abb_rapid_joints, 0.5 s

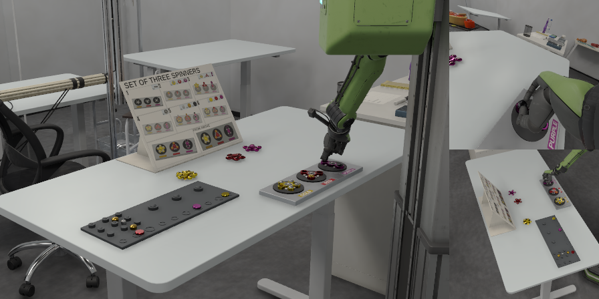R joints -40 46 47 -21 150, 5 -697 36, 27 -14 -95, -46 -89 0, 6, tips 18 31 107, 18 60 109, 7 45 63, -10 43 57. Torso joints 907. Camera 283 1114 668, 2 -95 -32, -100 -2 0
MoveAbsJ [-40.4,46.3,47.3,-21.1,150.0], vmax, fine, tool0;
g_MoveTo 6.2;
Set_thumb [17.6,31.4,107.0];
Set_index [17.8,60.5,108.5];
Set_middle [6.8,44.7,62.9];
Set_ring [-9.8,43.0,56.7];
Set_torso [907.0];

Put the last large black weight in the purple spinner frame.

MoveAbsJ [-39.0,45.5,45.6,-20.2,148.8], vmax, fine, tool0;
g_MoveTo 0.0;
Set_thumb [18.0,41.4,101.9];
Set_index [19.4,49.6,102.6];
Set_middle [6.8,44.8,62.8];
Set_ring [-9.8,43.0,56.6];
